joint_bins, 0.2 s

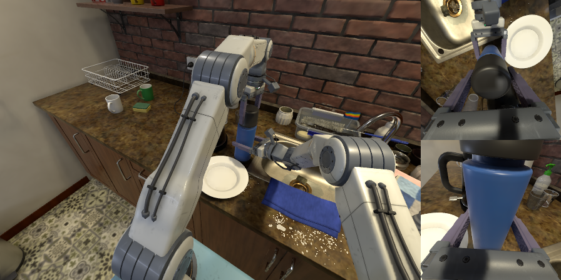R joints -24 66 76 115 52 36, 828 254 100, 29 92 -27, 95 -31 0, 73. L joints 5 43 56 0 80 68, 822 236 228, 0 0 -100, -96 29 0, 73. Torso joints 770. Camera 232 45 621, 65 40 -65, 53 -85 0

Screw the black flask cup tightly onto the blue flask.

130 131 120 115 133 136 202 128 128 128 128 128 46 199 128
